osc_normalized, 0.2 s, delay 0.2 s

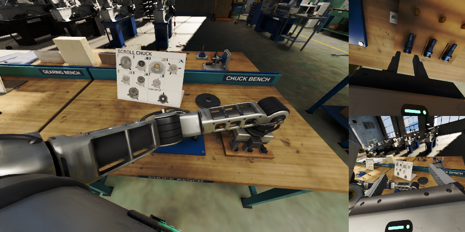R 259 -302 553, 68 73 -7, 73 -69 1, 110. L 415 -149 61, 0 0 -100, 25 -97 0, 34. Base. Head 19 47. Camera 115 26 493, 65 22 -73, 32 -95 0

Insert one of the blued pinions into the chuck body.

[0.000, 0.000, 0.000, 0.000, 0.000, 0.000, -1.00, 0.000, 0.000, -0.043, 0.001, -0.002, 0.013, 0.38, 0.000, 0.000, 0.000, 0.000, 0.000]
